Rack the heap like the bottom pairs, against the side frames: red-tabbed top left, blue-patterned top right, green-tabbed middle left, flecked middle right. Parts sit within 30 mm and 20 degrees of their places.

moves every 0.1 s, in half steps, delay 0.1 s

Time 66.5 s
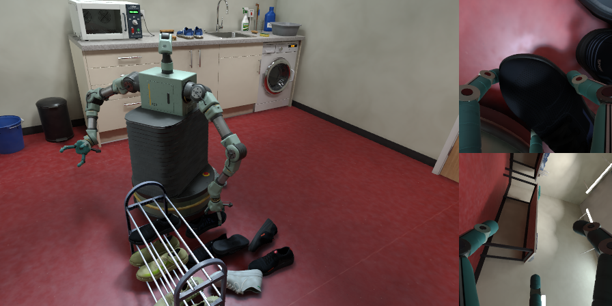C529 R298710602504487401475404512117t500434647i558533646m443533646e294663705 L498806595507599508538505408097t500557647i551472649m452474649e520685585

L553394479501530504500
L580406474501538504500
L591416467501544504500i465532490m527524493
L594424463499546504500
L585426458498546506500i465533490m526524493e556414514
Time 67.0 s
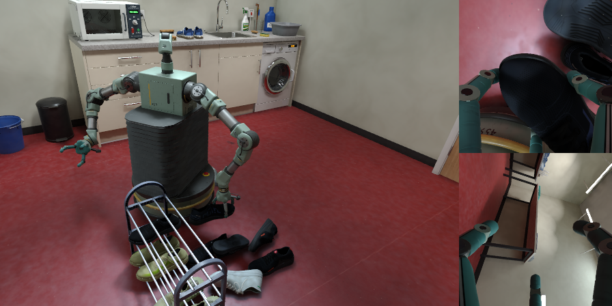C529 R298710602504487401475404512117t500434647i558533646m443533646e294663705 L511786590507599507515506401097t500557647i551473649m453474649e534665580

L576426453498548506500e553416519
L564426447499548504500t500462493i466533490m525524494e546422521
L552426443499548504500e537424516
L538426441499548504500
L527428437497548503500
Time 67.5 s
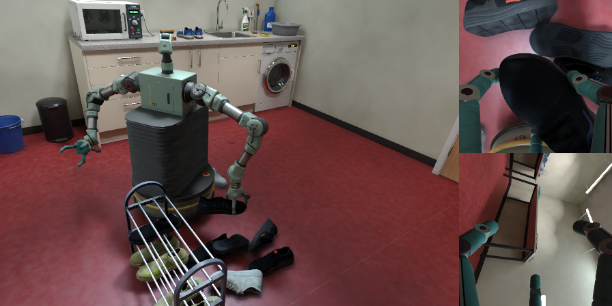C529 R298710602504487401475404512117t500434647i558533646m443533646e294663705 L526771579507600504480505402097t500557647i551473649m453475649e545648583

L515428435497548503500i466533490m524524494
L504430430497548503500
L495430427497548503500m523524495
L485432424497548503500
L479434424497548503500
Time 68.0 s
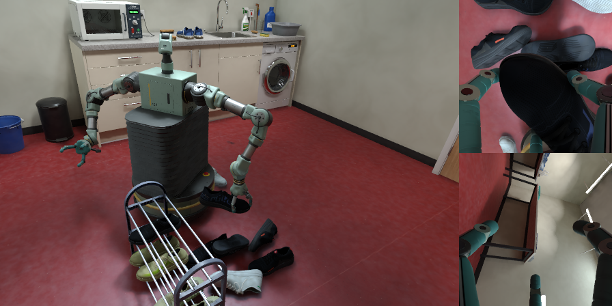C529 R298710602504487401475404512117t500434647i558533646m443533646e294663705 L528756564506600500447503415097t500557647i552473649m452475649e549637587

L473436422497548503500i467534490m522524495
L465438419497548503500
L461440420497548501500
L457442419497548501500m521524495
L455444420497548501500
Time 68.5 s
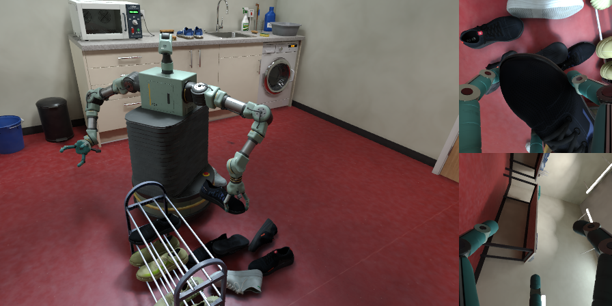C529 R298710602504487401475404512117t500434647i558533646m443533646e294663705 L521744547504600496421501439097t500557647i552473649m452475649e549633586

L452448421497548501500
L452450423497546501500
L452452423497546501500t501462493m520524495
L453456426497546501500
L452458428497548501500
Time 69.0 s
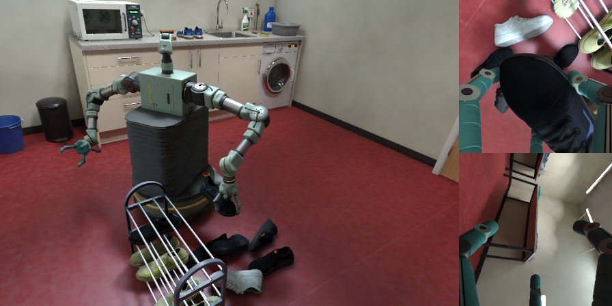C529 R298710602504487401475404512117t500434647i558533646m443533646e294663705 L510733528502600492404500473097t500557647i552473649m452475649e544633578

L453462432497548501500
L454462434497548501500t501462493m519525495
L454464436497548501500
L457468439498548499500
L455470443498546499500
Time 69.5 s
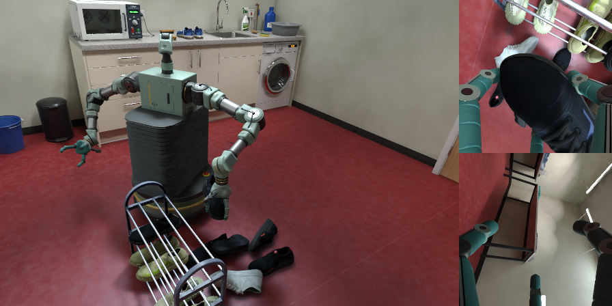C529 R298710602504487401475404512117t500434647i558533646m443533646e294663705 L501726515499599490400499504097t500557647i551474649m452475649e539633571

L456474448498546499500
L455474452498546499500
L454476455499548497500
L450476459499548497500t501462494m518525495
L445478461499548497500
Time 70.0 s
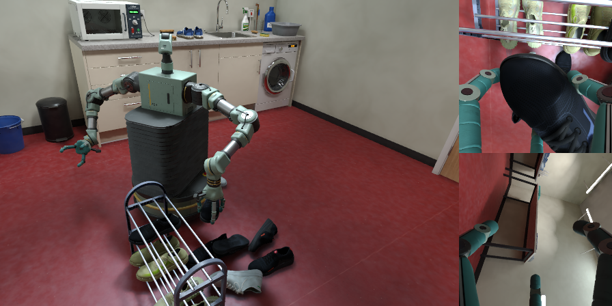C529 R298710602504487401475404512117t500434647i558533646m443533646e294663705 L491722504497599489408501538097t500558647i551474649m452476649e531632563

L442478466499548497500
L436480471501548498500t501460493i468532491
L431478473501546498500
L424480475501546496500
L421480478501544496500e435488460
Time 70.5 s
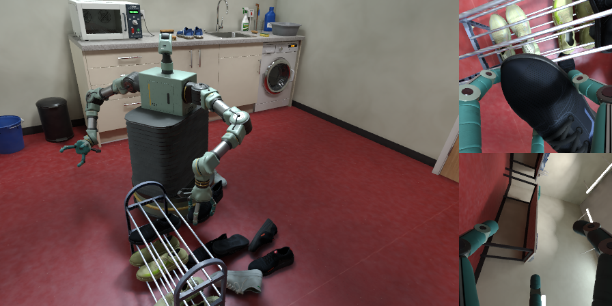C529 R298710602504487401475404512117t500434647i558533646m443533646e294663705 L478718497494599489427503568097t500558647i550474649m451477649e521631555

L420480480501544496500
L428480483501538498500
L441484487501530498500
L464490494503518499500
hold
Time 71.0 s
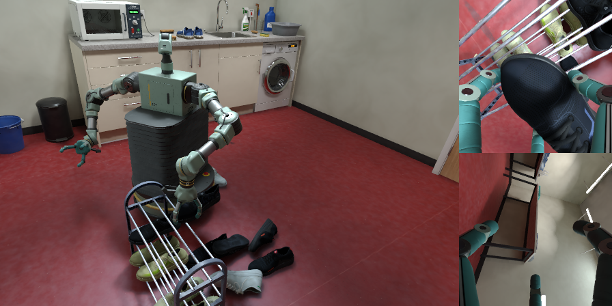C529 R298710602504487401475404512117t500434647i558533646m443533646e294663705 L462715493493599491449504586097t500558647i550474649m451477649e509630548

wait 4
L501494503t501460493m518524495
hold
hold
L501494503501500498500
hold
hold
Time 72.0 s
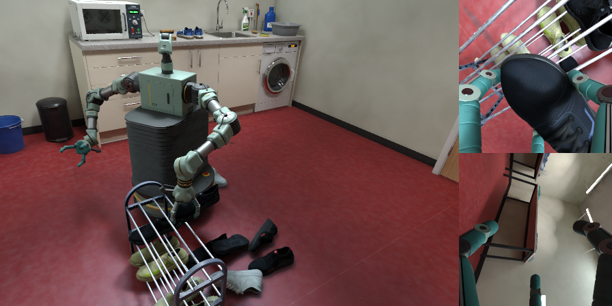C529 R298710602504487401475404512117t500434647i558533646m443533646e294663705 L461715493493599492451504587097t500559647i550474649m451477649e508629548

hold
B500499497
B500495484
B500488466
B499482450
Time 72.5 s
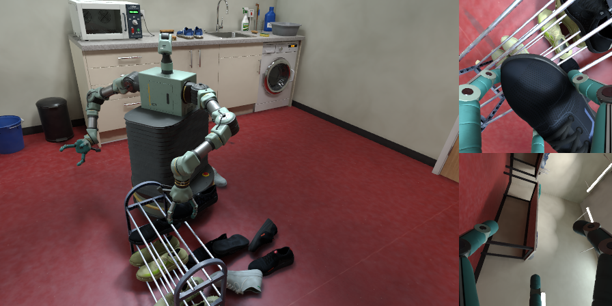C529 R295710606501487401476404512117t500434647i558533646m443533646e294663707 L456715492493599492453504588097t500559647i550474649m451477649e505629547

B499480442
B499481444
B500485455
B500491474
hold
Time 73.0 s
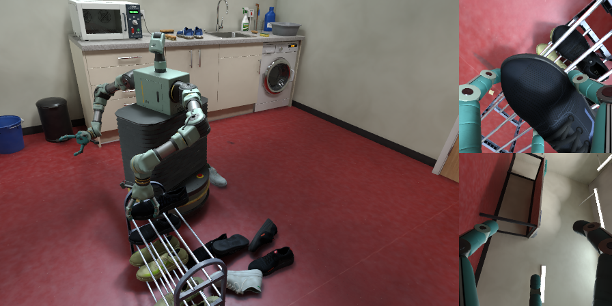C529 R279711635483487402478404517117t500434647i558533646m443533646e296663734 L416714493492599493470505595097t500559647i550474649m451477649e475629537

hold
hold
hold
L499494502
hold
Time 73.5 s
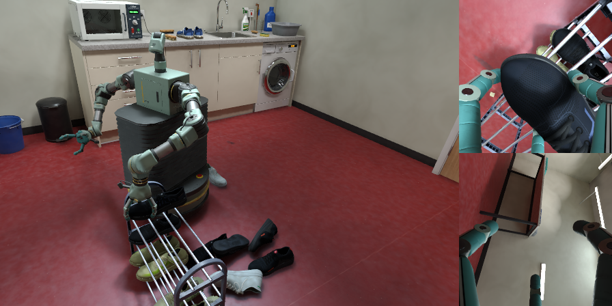C529 R279710635482487402478404517117t500434647i558533646m443533646e297663736 L415715493492599493470504595097t500559647i550474649m451477649e472629537

hold
L501524498504500501500
L499550496506500502500
L499572496
L499572497504502501500
L500566500
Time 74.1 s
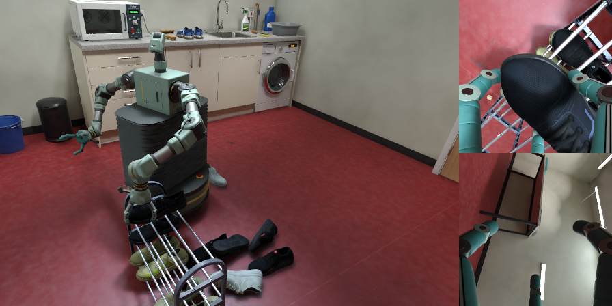C529 R279710635482487402478404517117t500434647i558533646m443533646e297663736 L415722493491599495470502595097t500559647i550474649m451477649e470634537

L499558502
L500548500
L499536502
L502520501
hold
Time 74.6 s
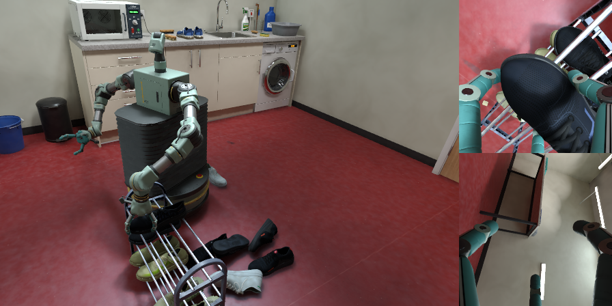C529 R279710635482487402478404517117t500434647i558533646m443533646e297663736 L415735492490599496471501596097t500559647i550474649m451477649e466642537

Lt501461494m518523495
hold
hold
L502496501t501459493
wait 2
Lt501460493i469533490m519522495
hold
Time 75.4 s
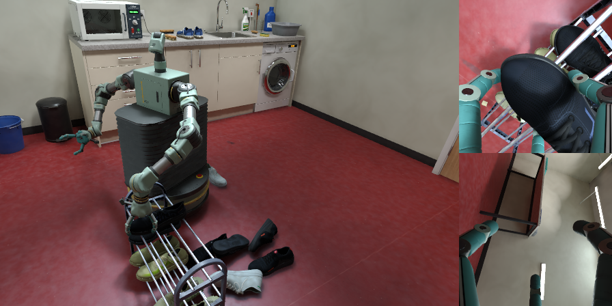C529 R279710635482487402478404517117t500434647i558533646m443533646e297663736 L415736492491599496471501596097t500559647i550474649m451478649e465643537

L500496500501500498500
hold
hold
R504508512501490509500t500496500i504502500m496503500 L499498502499500502500t501471497i476523495m514515497
R507522523503482516500 L501492503t500491500i493507500m504505500
R512534535505472523500t500496500 L505464504501500503500t500501500i501500500m499500500
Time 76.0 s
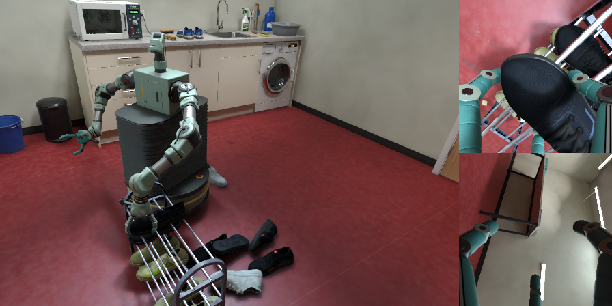C529 R279711636483487402479404516118t500433647i558534646m442534646e297663736 L415736492491600496471502596097t500559647i550474649m450478649e465643537

R515540539506468527500 L509432505t500502500i502500500m498499500
R516540541505464529500 L511402506t500502500i503499500m497499500
R516542541505464529500 L513390506t500503500i504498500m496498500
R513542542507464530500 L511394506t500507499i506495499m495494499
R513544542507464530500 L509408505t500505500m496493499
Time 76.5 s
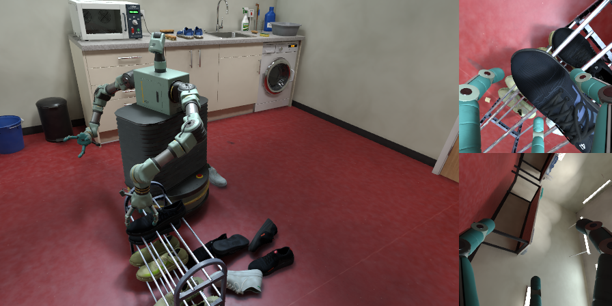C529 R282719643508490401495401510126t500429647i561535646m439536646e296665734 L416722493490599496471501596105t500563647i553472649m447475649e471634537

R515544543508462528500 L507438504i503496498m497494498
R516544541508462528500 Lm498496499
R516542541507464530500 Lt500499500i501498499m498497499
R517542539507464530500
R516540541507464530500
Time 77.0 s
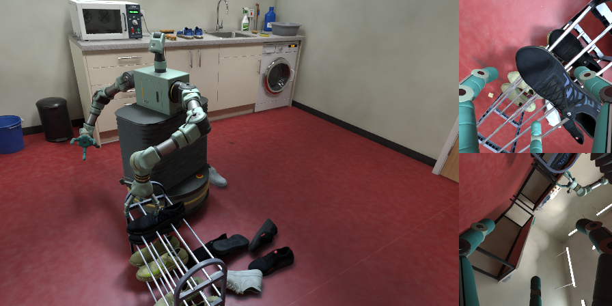C529 R286729652536500407514401506126t500429647i561535646m439536646e296670729 L418710494490599496471501596118t500568647i558467647m443468647e475628538

R515540539505464529500
R515540539505464529500
R517542539505464529500
R516540541507464530500
R517542539507464530500
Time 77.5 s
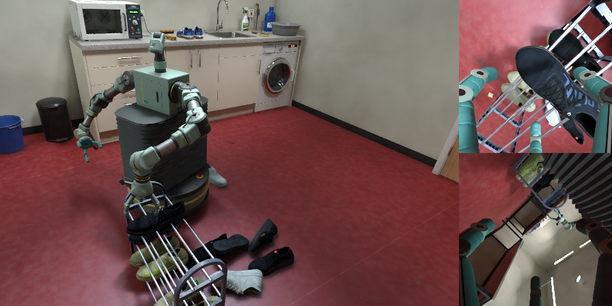C529 R290739661557514419534406508126t500429647i561535646m439536646e295674722 L418710494490599496471501596118t500567647i558466647m442467647e475628538

R517540539507462530500
R517540539507462530500
R517540539507464530500
R517542539507464530500
R517540537505464529500
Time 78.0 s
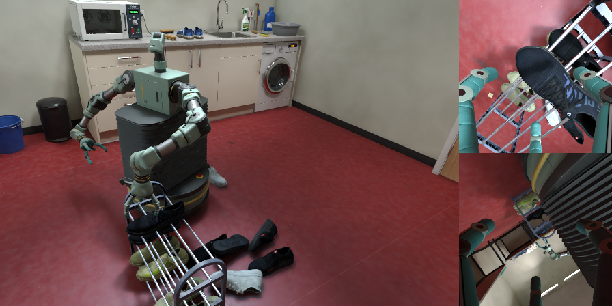C529 R294749670572532438550415515126t500429647i561535646m439536646e293675717 L417710494490599496471501596118t500567647i558466647m442467647e475628538

R519540540505464529500
R517540539505464529500
R519540540507464530500
R519542538507464530500
R519540538507464530500
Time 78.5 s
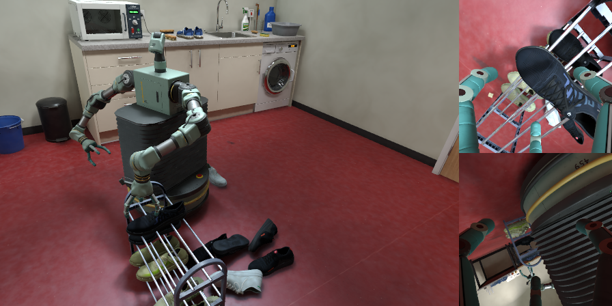C529 R297759679577550460562426526126t500429647i561535646m439536646e292673717 L417710494490599496471501596118t500567647i558466647m442467647e475628537

R519542538507464530500
R519540540506464532500
R519540540506464532500
R521540538505464529500
R521542538505464529500
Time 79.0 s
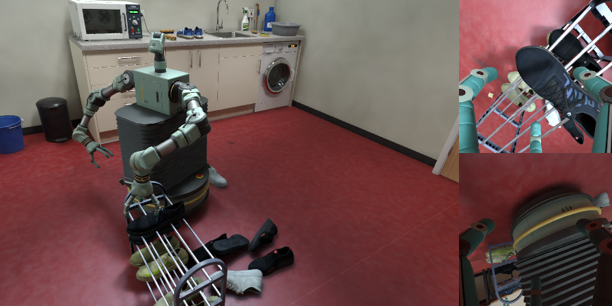C529 R301769688571568483568439540126t500429647i561535646m439536646e291669720 L418710494490599496471501596118t500567647i558466647m442467647e475628538

R521542538507464530500
R519542540507464530500
R521540538507464530500
R521542538505464529500
R521542538505464529500
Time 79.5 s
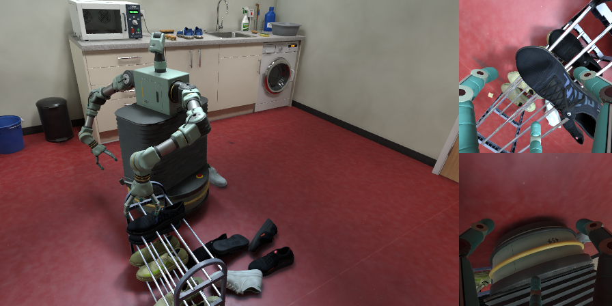C529 R305779697557582504567451556126t500429647i561535646m439536646e291668722 L418710494490599496471501596118t500567647i558466647m442467647e475628538

R520542540505464529500
R521542538507464530500
R522540537507464530500
R522540535505466529500
R517534533505470525500
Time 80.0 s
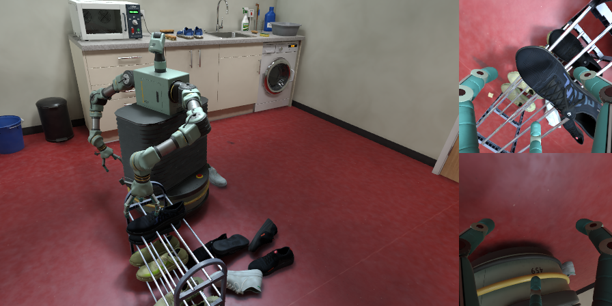C529 R309788706535592521559462571126t500429647i561535646m439536646e292670722 L418710494490599496471501596118t500567647i558466647m442467647e475628538

R514530528504476520500
R509518518502484513500
hold
hold
hold
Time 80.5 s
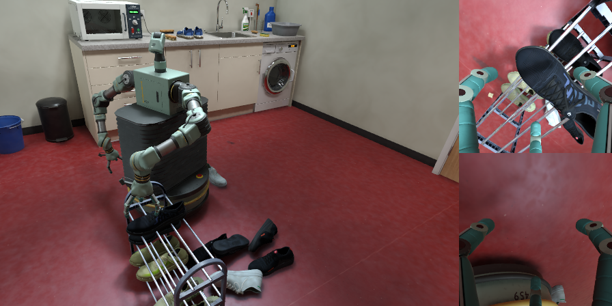C529 R311794711518595527552467579126t500429647i561535646m439536646e295674722 L418710494490599496471501596118t500567647i558466647m442467647e475628537

hold
B500500499
B500500495
B501499488
B502499482
B503498476
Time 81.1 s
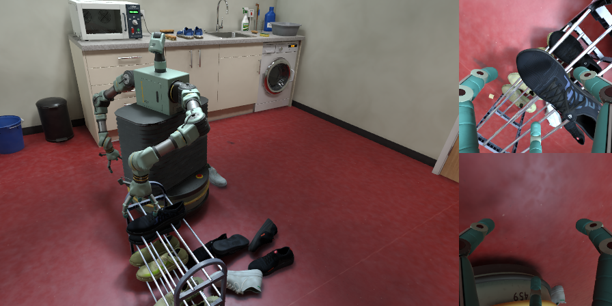C529 R312794713518595527553468579126t500429647i561535646m439536646e295674724 L415710494490599496472501596118t500567647i558466647m442467647e473628537

B503498470
B503497464
B503497459
B504496453
B505496448
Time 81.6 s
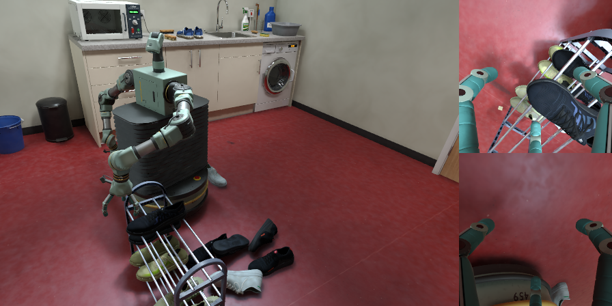C529 R316794723521595525561467572126t500429647i561535646m439536646e301674736 L393710494490599498484501599118t500567647i558466647m442467647e456628530

B505496443
B505496438
B506495434
B506495430
B507494426
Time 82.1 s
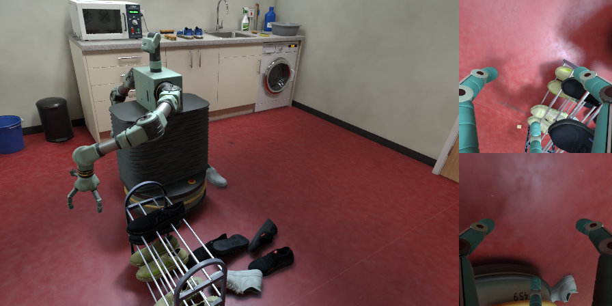C529 R327794742526595520575468557126t500429647i561535646m439536646e315674758 L354710501489599500505501600118t500567647i558466647m442467647e423628523

B507494422
B507494420
B507494417
L502496501 B507494415
B507493413
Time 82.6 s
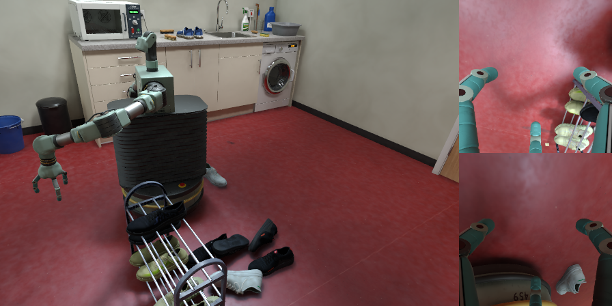C529 R348794762530595511588467534126t500429647i561535646m439536646e340674781 L306710524490599503533501595118t500567647i558466647m442467647e378628526

B508493412
B508493411
B508493411
B507493411
B507493411
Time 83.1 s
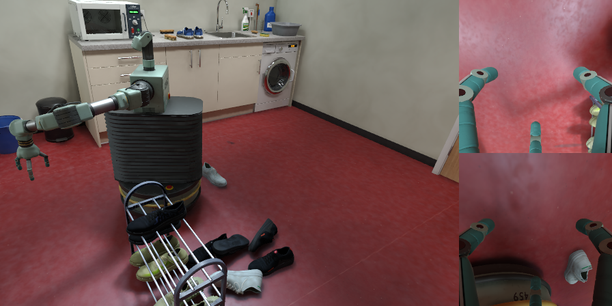C529 R376794777533595501594467505126t500429647i561535646m439536646e375674797 L262710564491599506561501579118t500567647i558466647m442467647e331628543

B507494412
B508494413
B508494415
B507493417
B507494420
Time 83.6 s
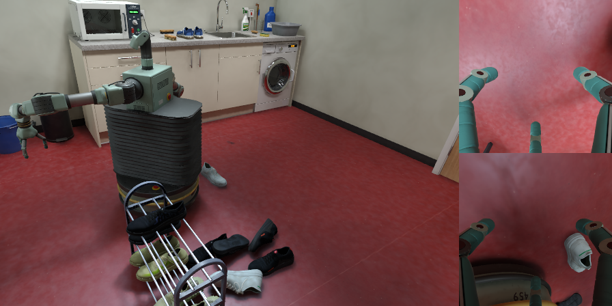C529 R408794782531595491591467475126t500429647i561535646m439536646e414674802 L233710616494599508583501556118t500567647i558466647m442467647e292628574

B507494423
B506495426
B506495429
B506495434
B506495438
